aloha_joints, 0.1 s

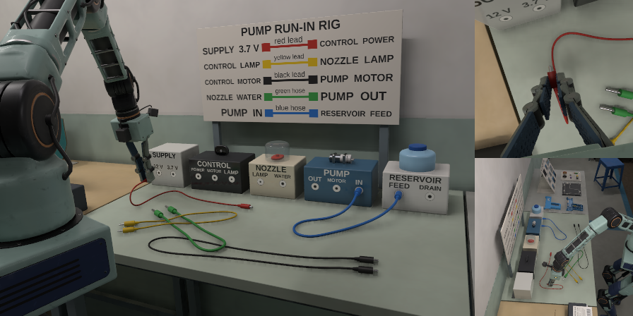R joints -41 50 4 80 -15 41 38, 512 422 78, 21 5 -98, 28 -96 2, 12. Torso joints 368. Base. Camera -161 -600 416, 70 67 -25, 68 -73 -6
[-0.723, 0.872, 0.071, 1.393, -0.257, 0.709, 0.658, 0.08, 0.368, 0.000, 0.000, 0.000]

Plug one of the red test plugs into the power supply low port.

[-0.729, 0.895, 0.075, 1.369, -0.255, 0.704, 0.659, 0.00, 0.368, 0.000, 0.000, 0.000]
